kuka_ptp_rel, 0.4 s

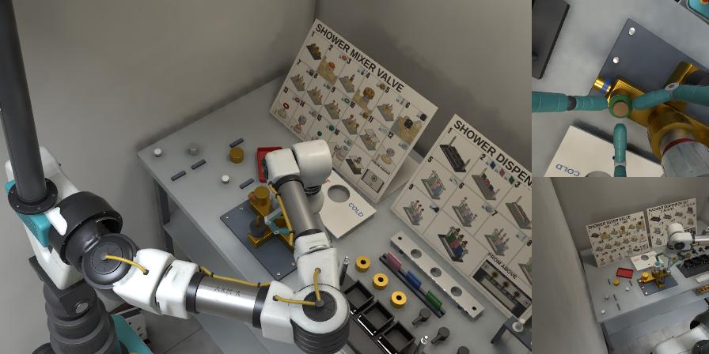R joints 112 64 -104 128 96 -86 -23, 490 -264 53, -1 0 -100, 6 100 0, 31, tips 0 -22 167, 19 11 167, -19 11 167. Torso joints 279. Camera -202 -833 1417, 43 44 -79, 75 -66 4

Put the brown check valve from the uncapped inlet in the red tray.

PTP_REL {A1 -0.05, A2 -0.01, A3 0.04, A4 -0.03, A5 -0.01, A6 -0.01, A7 -0.01}
GRIP(31.7)
